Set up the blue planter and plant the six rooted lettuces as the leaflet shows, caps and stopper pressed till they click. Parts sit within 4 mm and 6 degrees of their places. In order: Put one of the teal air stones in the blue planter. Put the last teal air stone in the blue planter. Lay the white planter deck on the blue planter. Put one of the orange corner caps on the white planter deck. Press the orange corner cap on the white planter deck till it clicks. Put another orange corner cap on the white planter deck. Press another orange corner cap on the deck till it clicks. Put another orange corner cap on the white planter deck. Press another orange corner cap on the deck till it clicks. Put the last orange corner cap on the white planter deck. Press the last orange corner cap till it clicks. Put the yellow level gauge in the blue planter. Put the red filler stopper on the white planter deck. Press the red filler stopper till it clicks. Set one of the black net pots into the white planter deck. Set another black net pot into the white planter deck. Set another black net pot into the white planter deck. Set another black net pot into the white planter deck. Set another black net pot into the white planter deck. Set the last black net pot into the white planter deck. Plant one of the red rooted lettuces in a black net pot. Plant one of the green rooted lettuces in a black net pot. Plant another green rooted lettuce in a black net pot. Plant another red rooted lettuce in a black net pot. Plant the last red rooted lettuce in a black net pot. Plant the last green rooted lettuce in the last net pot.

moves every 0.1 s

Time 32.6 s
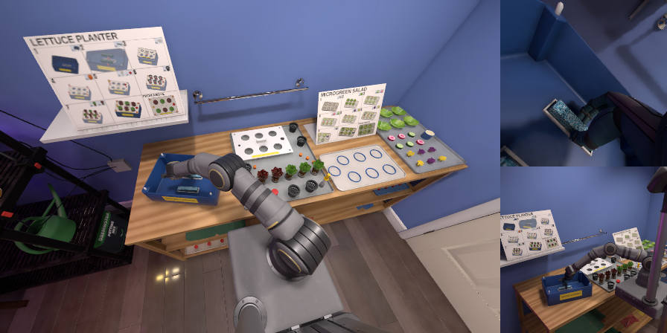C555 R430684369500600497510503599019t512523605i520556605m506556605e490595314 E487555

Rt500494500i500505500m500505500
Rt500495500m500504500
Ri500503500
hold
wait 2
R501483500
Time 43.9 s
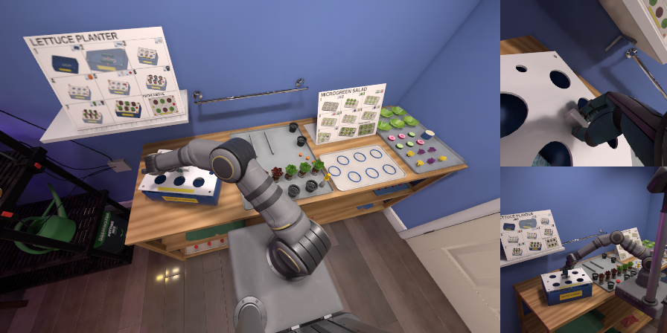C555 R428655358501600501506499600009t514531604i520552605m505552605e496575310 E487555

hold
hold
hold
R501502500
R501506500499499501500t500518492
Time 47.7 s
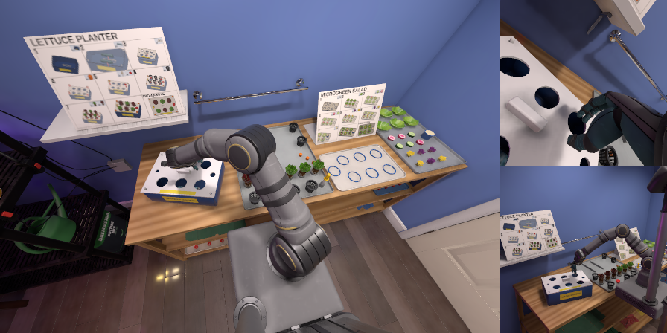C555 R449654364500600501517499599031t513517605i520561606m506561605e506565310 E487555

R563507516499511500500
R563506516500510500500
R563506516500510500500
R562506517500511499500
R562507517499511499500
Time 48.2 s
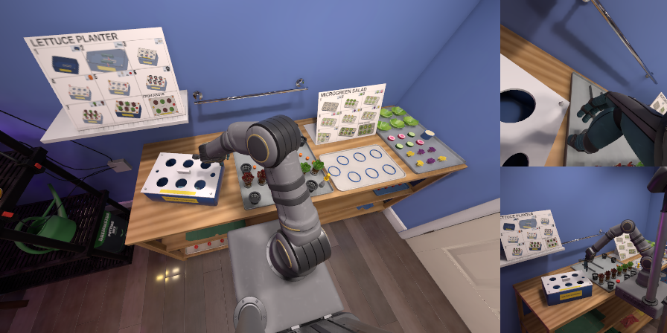C555 R478657371500600501533499594031t513517605i520561606m506561605e517559309 E487555

R562507516499510500500
R563507516500510500500
R563506516500510500500e520497503
R563507516500511499500
R563507516500511499500
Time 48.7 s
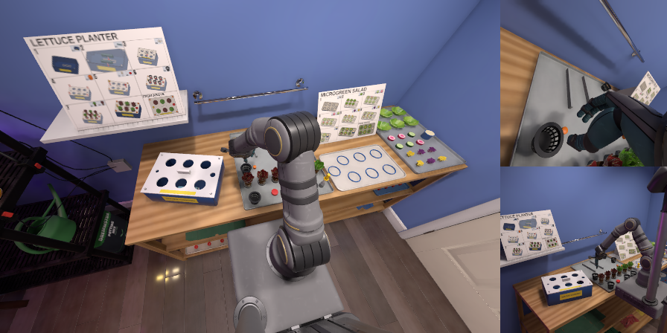C555 R507660379500600500549500587031t513517605i520561606m506561605e526556310 E487555

R562507516500510500500
R562506516500510500500
R562506516500510500500
R562507516500511500500
R562507516500510500500
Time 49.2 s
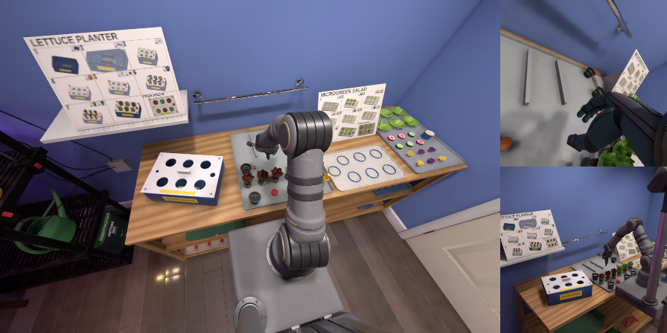C555 R535664386500600500562500578031t513517605i520561606m506561605e533558313 E487555

R563507516500510500500
R563507516500510499500e522511512
R562506516500511500500e524513513
R562506516501511500500e525515512
R562506516501510500500
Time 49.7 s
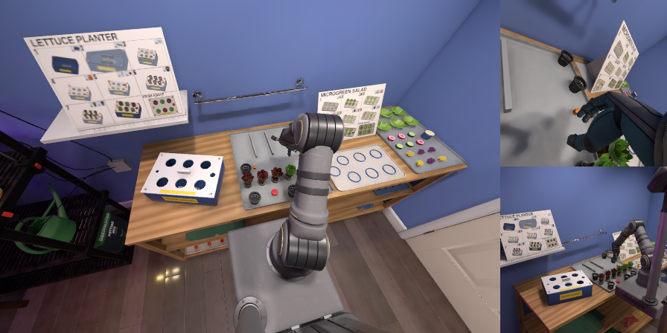C555 R564667393500600500575500567031t513517605i520561606m506561605e543563318 E487555

R562508516501510499500
R559513515500510500500
R553520514500509500500
R537527510500506500500
R519529505
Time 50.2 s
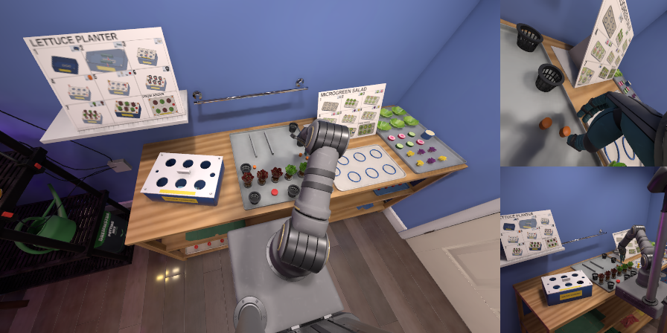C555 R587675399500600499583501556031t513517605i520561606m506561605e554575325 E487555

R505521502
hold
hold
hold
hold
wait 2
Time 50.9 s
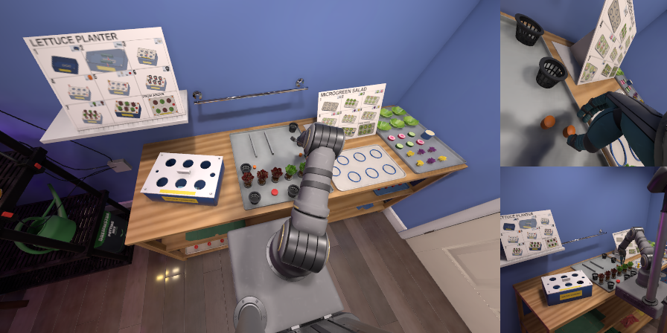C555 R588679400500600500583500556031t513517605i520561606m506561605e554579327 E487555

hold
hold
R500500500
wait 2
R500505499
R500510498t500503500i500497500m500498500
R500515498501501500500t500505499i500497499m500499500
R500516499t500509499i499495499m500497500
R499511500t500501500i500499500m499500500
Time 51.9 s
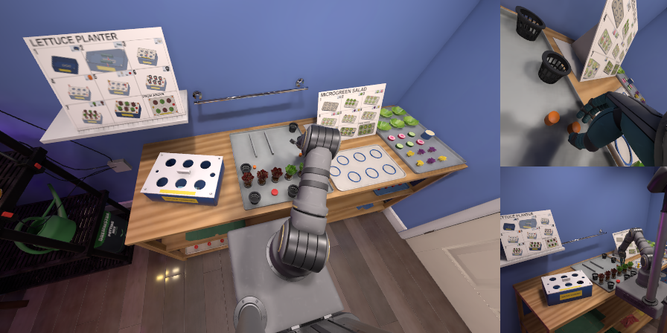C555 R588684399500600500583500555024t513522604i520558605m506560605e553582329 E487555

R500505500m500499500
hold
Rt500501500i500497500m500498500
Rt500504500i500494500m500492500
Rm500490500
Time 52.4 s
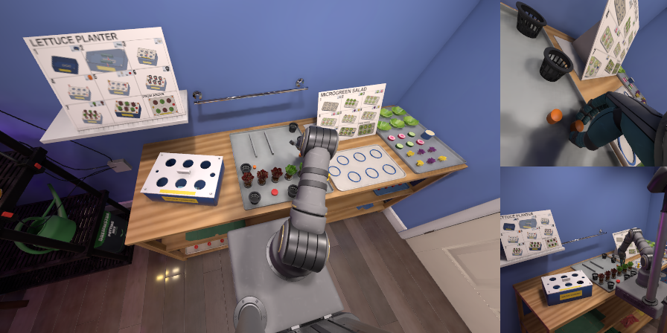C555 R588685399500600501583500555019t513523604i520554606m505555605e552583329 E487555

Rt500504500i500494500m500495500
Rt500504500i500495500m500496500
Rt500501500i500499500m500499500
Rt500504499i499498499m500497499
Rt501509497i499496498m500496498
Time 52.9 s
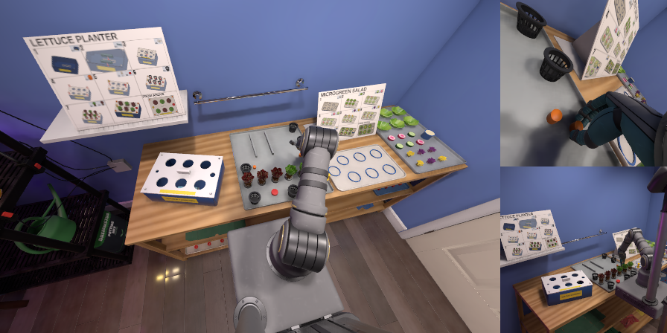C555 R588685399500600501583500555013t513525605i520551606m506551605e552582329 E487555

hold
Rt501510497i499495498m499494498
hold
Rt500509498
hold
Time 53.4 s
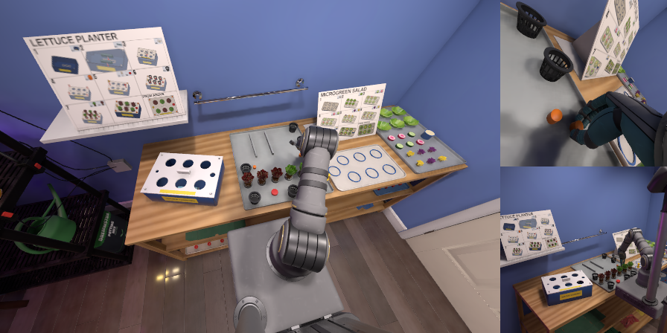C555 R588685399500600501583500555011t513526604i520550605m505549605e552583329 E487555

Rt500507498i500496499m500497498
R500497500m500497499
R498484500500499500500e505489494
R493469499500497500500
R478463497500493500500
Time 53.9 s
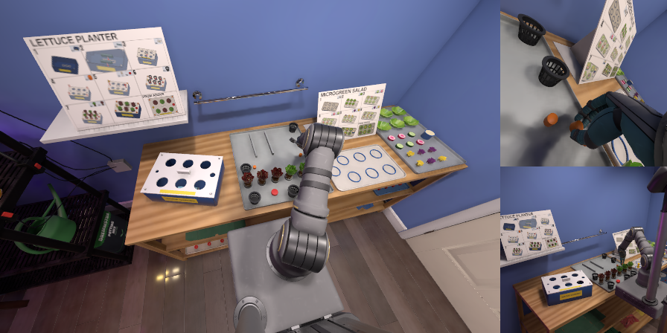C555 R586678399500600501582499557011t513526604i521550605m505550605e553579327 E487555

R459467494499487500500
R445476491499483500500
R439483490499480500500t501509498i499495499m500495498
R437487489500480500500t501510497m500494497
R436488490500480501500e481481485
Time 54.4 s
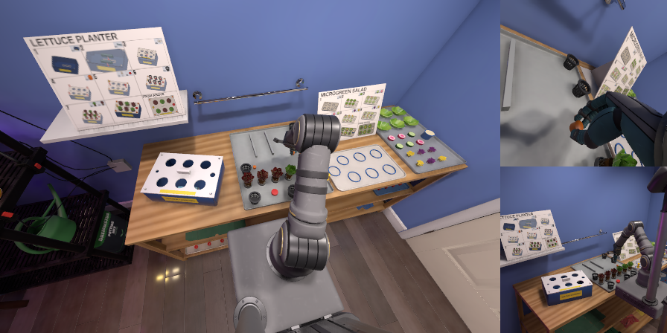C555 R561668395501600501563499578011t513526604i521550606m505549605e543565320 E487555

R436488489500480501500
R437488490499479501500m500496498
R437489490499479500500i498494498m500495498
R437489490499479500500t500507499i499496499m500497499
R436489489500480500500
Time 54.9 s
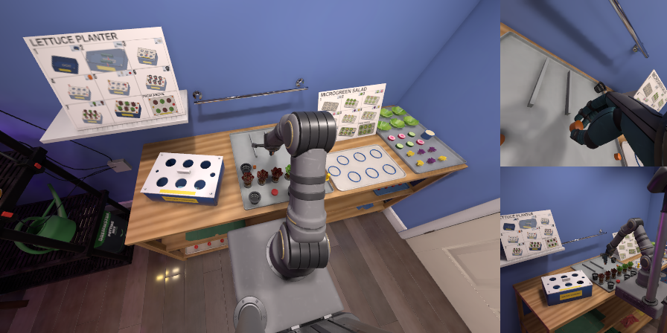C555 R531663390500600500533500594011t513526604i520550606m505550605e536558313 E487555

R437488490500480501500
R437488490500480501500t501508498
R437488490499479501500
R437488490500479500500
R437488490500480500500
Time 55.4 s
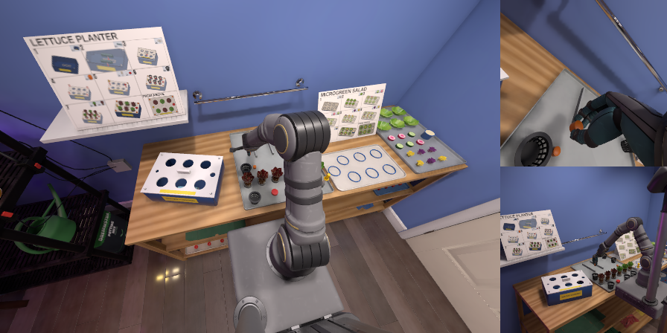C555 R501657385500600500501500600011t513526605i520550606m505550605e530555309 E487555

R437488490500480500500
R437488490500480501500
R437488490500479501500e496506507
R440490491500480501500
R454500493500484501500
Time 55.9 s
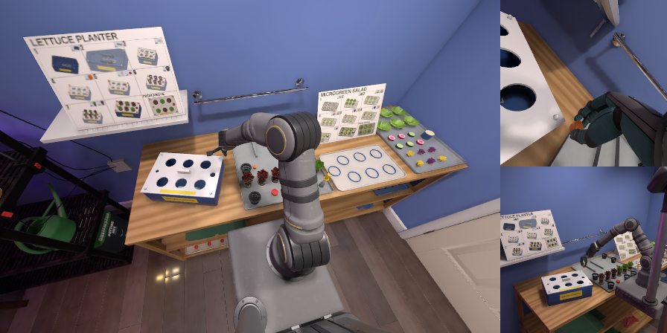C555 R473652381500600500469500595011t513526605i520550606m505550605e527557311 E487555

R469510495500490501500t501509497i499495498m500496498
R485511498500495500500t501508497
Rt501507498
Ri499496499m500497499
R501500500t501508498
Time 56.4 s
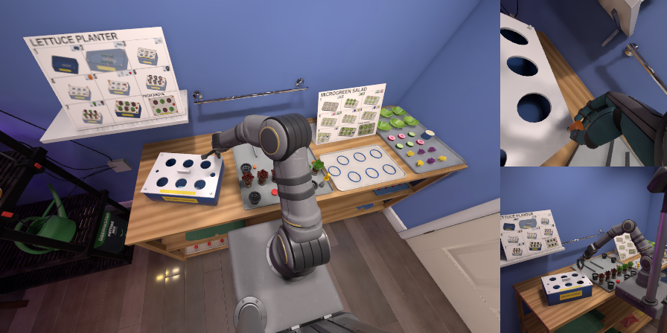C555 R467656380500600500463500593011t513526604i520550605m505550605e524560314 E487555

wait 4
R501499500
hold
hold
hold
R502503502500500502500
R502506502501500503500
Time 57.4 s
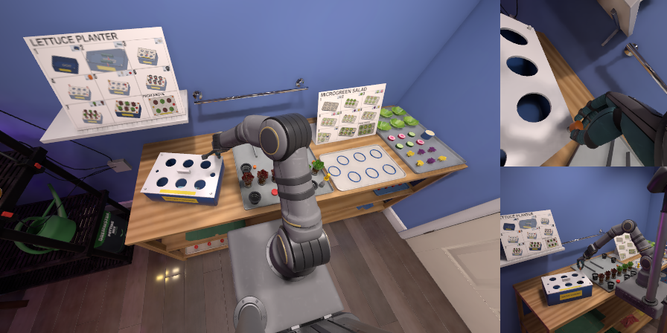C555 R467656380499600501463499593012t513526604i520550606m505550605e524560314 E487555

R502510502
R500510500
R500507500
R501503500
hold
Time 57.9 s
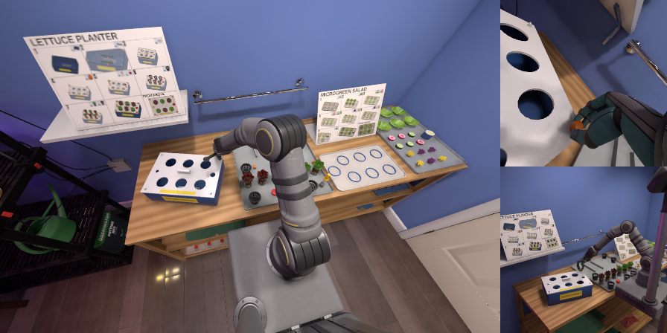C555 R467660380497600501463498593011t513526604i520550606m505550605e522561314 E487555

hold
hold
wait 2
Rt501504499i499498499m500498499
Rt500501500i500499500m500499500
Rt500499500i500501500m500501500
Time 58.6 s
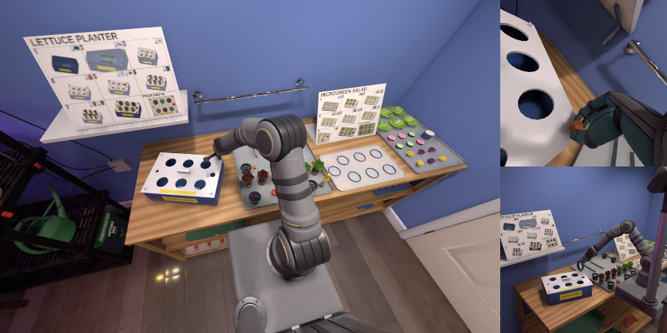C555 R467660380497600501463498593013t513525605i520551606m505550606e522561314 E487555

Rt500498500i500502500m500502500
Rt500497500i500502500m500503500
Rt500497500i500503500m500503500
Ri500503500m500504500
Rt500499500i500504500m500504500
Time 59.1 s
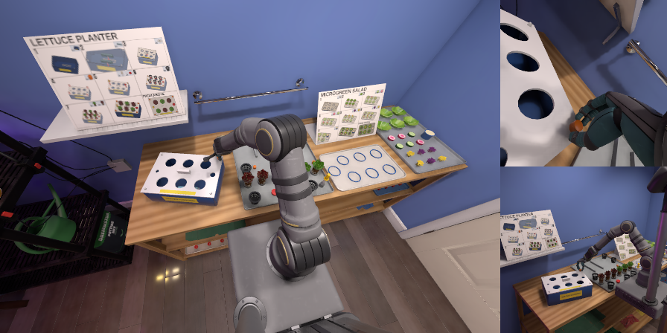C555 R467660380497600501463498593020t513522605i521555606m505555606e522561314 E487555

hold
hold
R500495500500500499500
R500488500499500498500
R501486500498500498500t500506500i499492500m500494500
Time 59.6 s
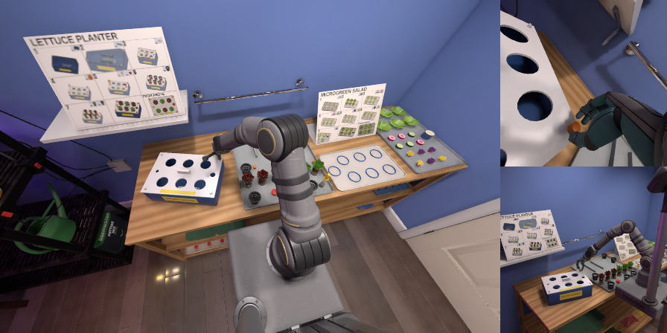C555 R467657380499600501463499593022t513522605i521557606m505557606e522561314 E487555

R502491500
Ri500492499m500494500
R500499500t500505500i500492499m500494499
Rt500504500i500493500m500494500
Rt500504500i500494500m500494500
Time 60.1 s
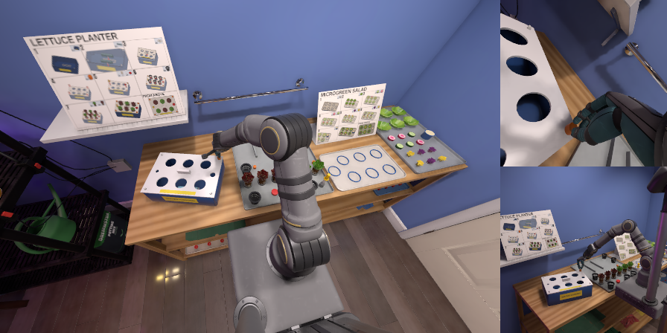C555 R467656380499600500463500593004t513530605i520545606m505547606e524560314 E487555

Rt500505500m500495500
Rt500505500i500497499m500496500
R501502500t500505500
R501506500t500504499i499498499m500498499
R501510500t501511496i498494498m499494497
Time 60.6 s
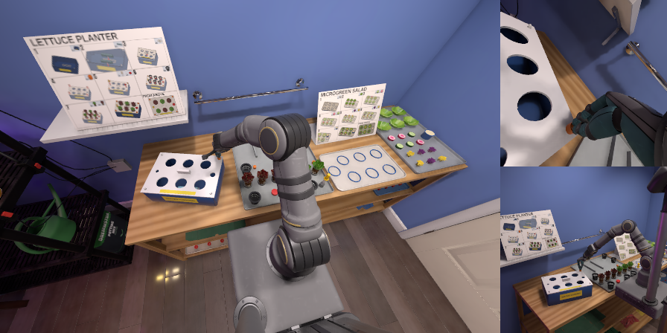C555 R467657380499600500463500593000t513535605i520542605m505542605e524560314 E487555

R501511500t501511496m499494497
R502512500t500503498i499498499m500498499
R502511499t501502499
R502511499t501506498i499496498m500498499
hold
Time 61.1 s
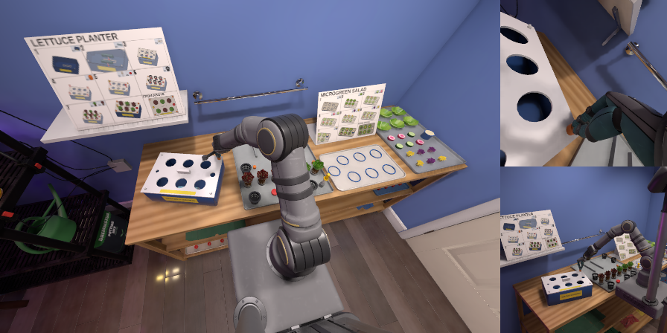C555 R466657380499600501463499593000t512534604i519539604m505540604e522561314 E487555

hold
R510495501499502499500
R519482503499504499500
R536482509499508499500t501501499i501503501m501504501
R549493511499510500500t501491500i502513502m501513501
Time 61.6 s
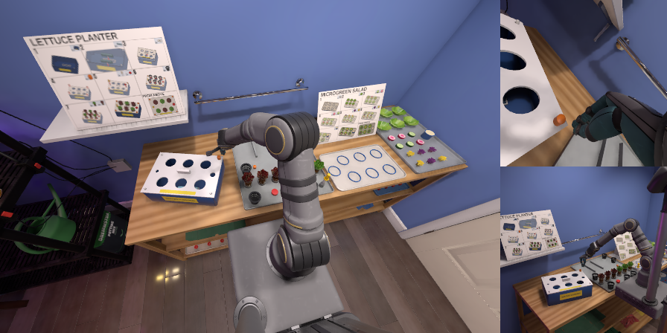C555 R475653382500600500469500595000t512534604i520539605m505543605e526558312 E487555

R558505513500513500500t501484500i502521502m500518501
R560509514500513500500t500484500i500518501m500515500
R559510514500513500500t500489500i500513499m500510500e512498500
R560510514500513500500i499506499m500505500
R560510514500514499500i499503499
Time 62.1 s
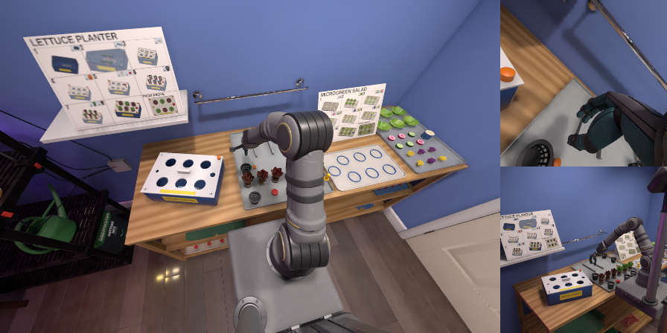C555 R503657388499600500490500599030t513517604i521560605m505561605e532556311 E487555

R560510513500514499500
R559510513500513499500
R559510514500513500500
R559510514500513500500
R559510514500514500500
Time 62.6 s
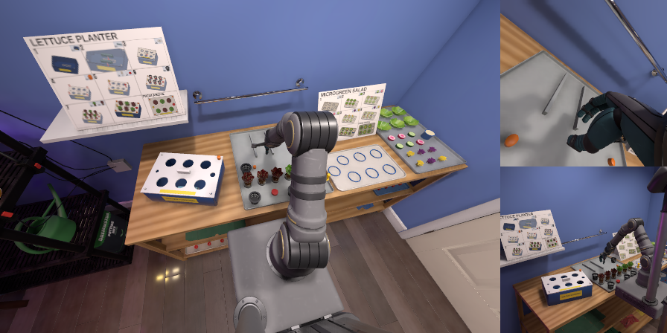C555 R530662394499600500511501599032t513517604i520561605m505561605e536558314 E487555

R559510514500514500500
R560509514500513500500
R560509514500513499500
R560509514500513499500
R559510514500513500500
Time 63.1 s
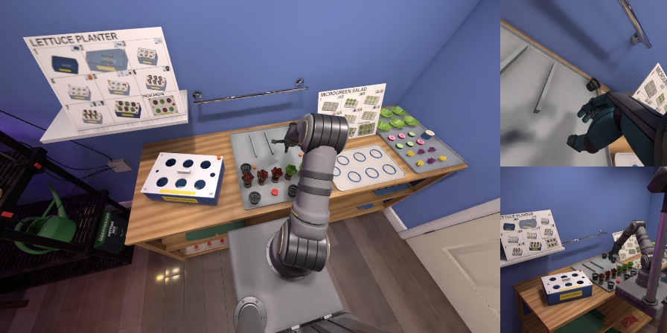C555 R558667400500600499532501595032t513517604i520561605m505561605e546564319 E487555

R559511514500513500500e533521509
R555516513500513500500e529525511
R549523512500511500500e522528513
R533529508501507499500e510527514
R517529504501504499500e499523514
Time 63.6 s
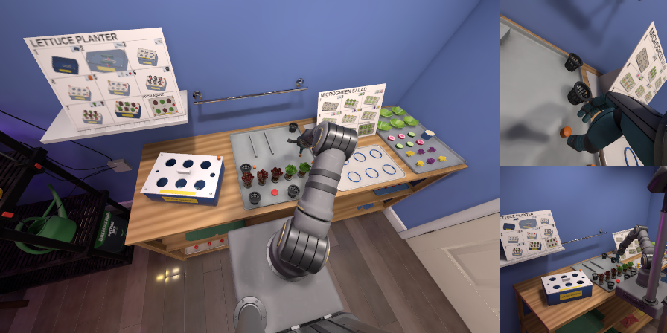C555 R579677405499600499548501588032t513517604i520561605m505561605e558576324 E487555

R504520502e494514510
Re495506505
hold
hold
R500499500
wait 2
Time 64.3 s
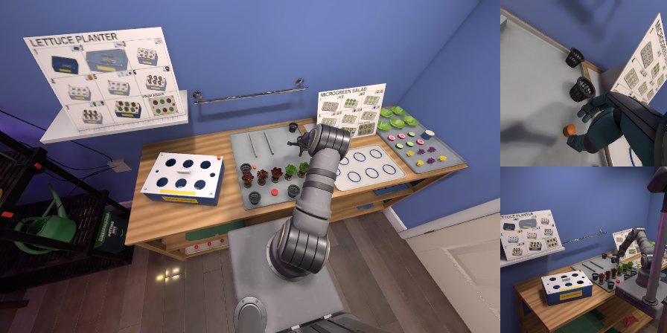C555 R580680406500600500548500588032t513517604i520561605m505561605e557579326 E487555

R500504499
R499508499t500503500i500498500m500497500
R499512499t500504500i500499500m500498500
R499512500t501508499i500497500m500496499
R500509500t500501500i501500500m500499500
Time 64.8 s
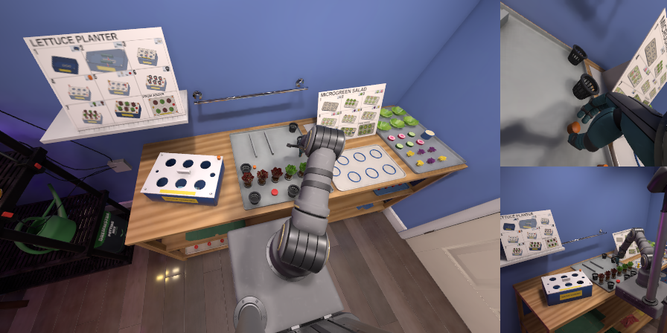C555 R580684405500600500548500587026t513521604i520560605m505559605e555581328 E487555

Rt500504499i500498500m500497499
Rt500498500i500499500m500501500
Rt500501500i500498500m500498500
Rt500506500i500493500m500496500
Rt500508500i500491500m500491500
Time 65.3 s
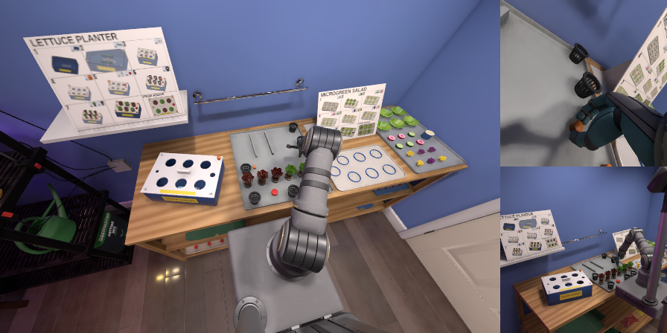C555 R580685405500600500548500587017t513525604i520555605m505555605e554582328 E487555

Rt500502500i500499500m500499500
Rt500498500i500499500m500499500
Rt500502499i499498499
Rt500506498i499495499m500496499
Rt501511497i499494498m500495498
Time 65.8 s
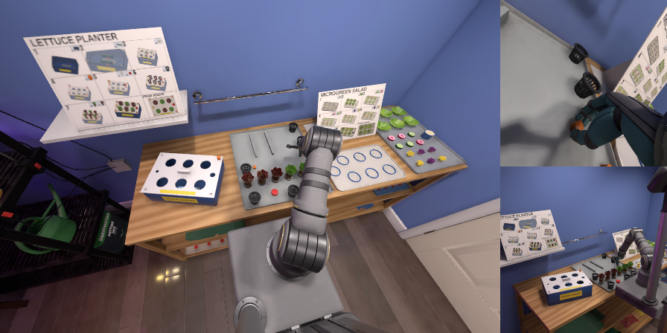C555 R580685405500600500548500588013t513527604i520552605m505552605e554582328 E487555

Rt501508498i500495499m500496499
hold
Ri499496499
hold
Rt501508498i499495498
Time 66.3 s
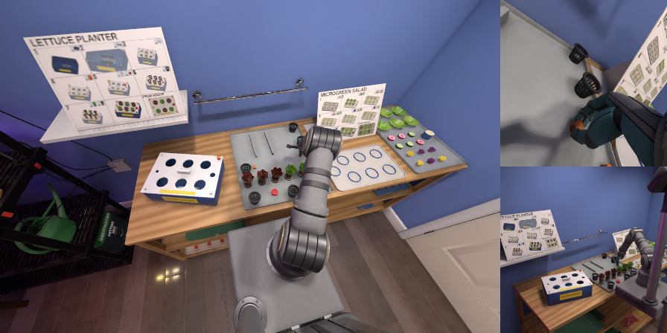C555 R580685405500600500548500588012t513527604i520551605m506552605e554582328 E487555

hold
Ri499495499m500496499
Rt501509498m500496498
hold
R499501500
